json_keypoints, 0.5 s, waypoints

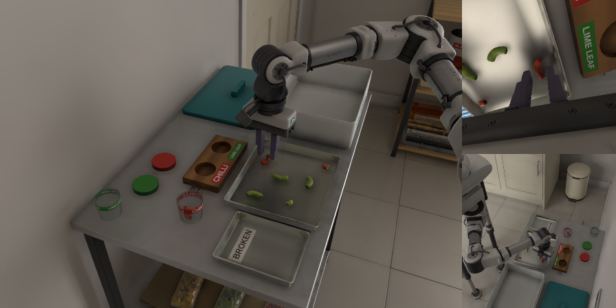R 671 93 35, 0 0 -100, 98 19 -1, 23. Base. Camera 224 698 616, 54 -58 -62, -74 -68 -1
{"arm": {"points": [671.3, 93.3, 154.9, 649.6, 88.8, 35.0, 691.8, 97.1, 34.8]}, "base": [0.0, 0.0, 0.000]}

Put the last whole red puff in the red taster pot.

{"arm": {"points": [670.2, 93.4, 137.2, 648.8, 88.9, 17.2, 691.0, 97.3, 17.1]}, "base": [0.0, -0.2, 0.000]}
